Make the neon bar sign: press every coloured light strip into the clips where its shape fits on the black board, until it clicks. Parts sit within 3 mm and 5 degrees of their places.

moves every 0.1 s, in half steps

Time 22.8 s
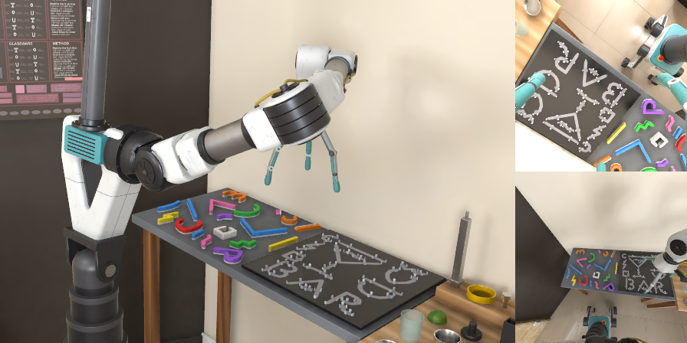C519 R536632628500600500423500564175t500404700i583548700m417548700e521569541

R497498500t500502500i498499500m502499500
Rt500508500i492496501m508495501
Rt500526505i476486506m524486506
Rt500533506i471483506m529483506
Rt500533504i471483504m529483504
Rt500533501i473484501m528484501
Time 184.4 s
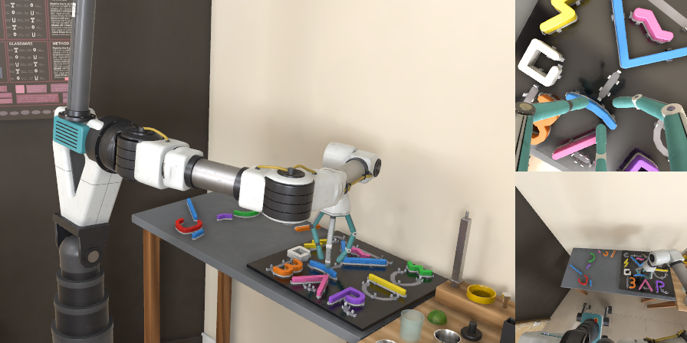C519 R559695643500600504568503427041t500473699i523513699m477513699e521616559

R490498510500598503500
R490498510500598503500
R489496508500598503500
R491496509500598503500
R490498507500598503500
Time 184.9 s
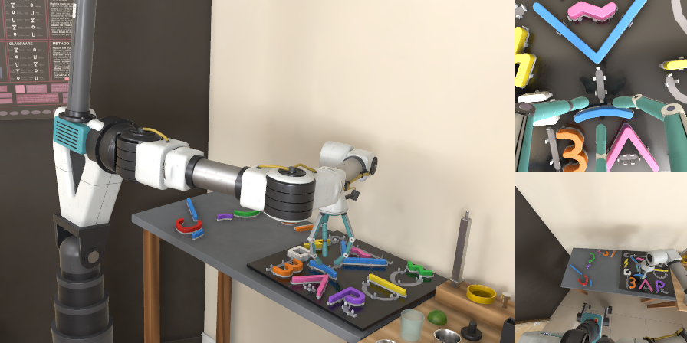C519 R557695644501600504504504400041t500473699i523513699m477513699e521616560

R491498509500598500500
R490498510500598500500
R490498510500596500500e502496503
R490498507501582502500
R494500505501562502500
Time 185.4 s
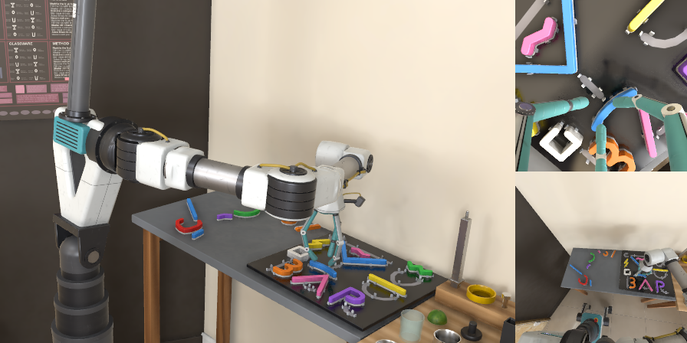C519 R556695646502600503442504419041t500473699i523513699m477513699e522616561

R495504504501538502500
R497512502
R497520502
R497526500
R497528500i501500501m500500501
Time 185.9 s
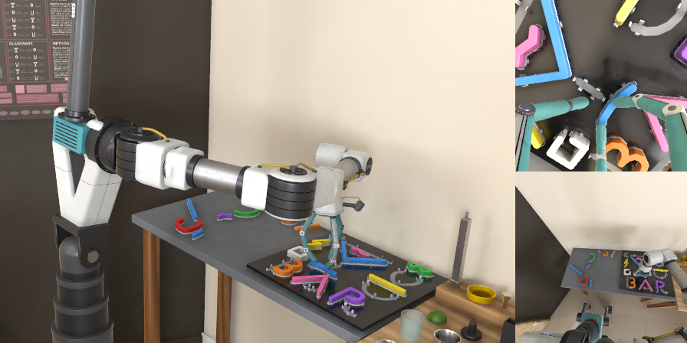C519 R556697646502600503433504426041t500473699i523513698m477513698e522616561

R497534500
R498534501i501501503
R500534500
Ri499502503m498501503
Ri499502504m497501504
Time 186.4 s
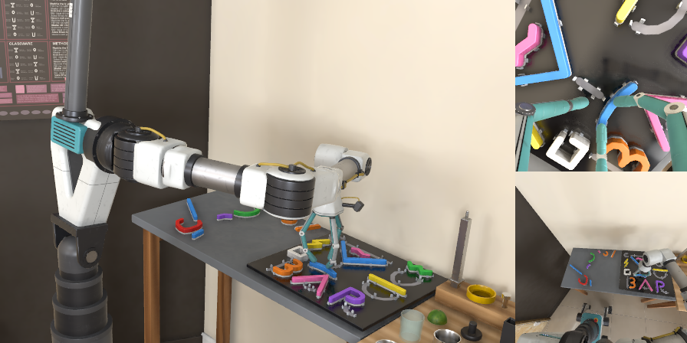C519 R556697647502600503433503426041t500473699i525513697m478513698e523617562

hold
R500534497502500499500i498502504m496501504
Ri498502504
hold
Rm495501504
R499530498i499501501m499500501
R499520498t500508498i490495498m509494498
R492504506t500520494i476487492m523486492
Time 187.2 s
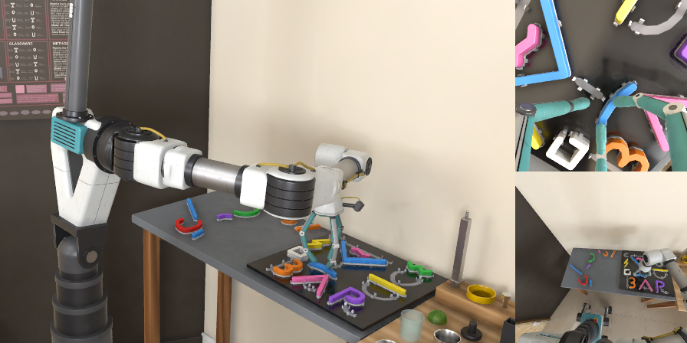C519 R556697647502600502432503426035t500478698i522511697m479512697e523617562

R480482517502502499500t500529490i462480485m537479485
R453466544502506499500t500524491i467482486m532482486
R416456575502512499500t500483506i517511507m482511507
R388470601500516500500i518512507e529492568
R377484616500520500500m482511506
